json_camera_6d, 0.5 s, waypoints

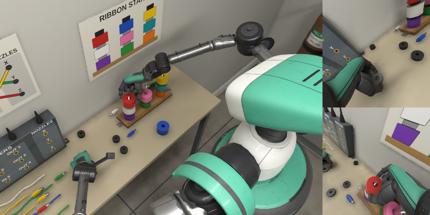R -135 -37 1196, -20 83 53, -93 -33 18, 36, tips 14 12 124, 15 82 126, 6 45 65, -10 43 57, -22 42 52. L -277 238 1136, 9 52 85, 55 68 -48, 21, tips 15 -21 124, 15 -71 125, 6 -44 74, -10 -40 66, -22 -39 60. Base. Camera 1081, 7 -60 -80
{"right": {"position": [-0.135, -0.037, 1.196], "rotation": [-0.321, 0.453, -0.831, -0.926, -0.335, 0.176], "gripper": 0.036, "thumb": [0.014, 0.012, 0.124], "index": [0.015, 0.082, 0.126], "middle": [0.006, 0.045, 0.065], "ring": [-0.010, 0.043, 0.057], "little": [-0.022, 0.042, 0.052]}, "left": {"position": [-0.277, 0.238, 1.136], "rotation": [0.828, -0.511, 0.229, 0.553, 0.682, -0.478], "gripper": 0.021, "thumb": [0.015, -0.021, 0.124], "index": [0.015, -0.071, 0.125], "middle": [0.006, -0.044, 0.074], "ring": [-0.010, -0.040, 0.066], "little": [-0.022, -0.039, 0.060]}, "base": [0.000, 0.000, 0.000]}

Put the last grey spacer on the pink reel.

{"right": {"position": [-0.135, -0.038, 1.197], "rotation": [-0.322, 0.453, -0.832, -0.926, -0.334, 0.176], "gripper": 0.047, "thumb": [0.014, 0.005, 0.124], "index": [0.015, 0.089, 0.126], "middle": [0.006, 0.045, 0.071], "ring": [-0.010, 0.040, 0.061], "little": [-0.022, 0.040, 0.054]}, "left": {"position": [-0.277, 0.240, 1.138], "rotation": [0.828, -0.512, 0.229, 0.554, 0.681, -0.479], "gripper": 0.005, "thumb": [0.016, -0.028, 0.124], "index": [0.016, -0.065, 0.124], "middle": [0.006, -0.044, 0.074], "ring": [-0.010, -0.040, 0.064], "little": [-0.021, -0.039, 0.059]}, "base": [0.000, 0.000, 0.000]}
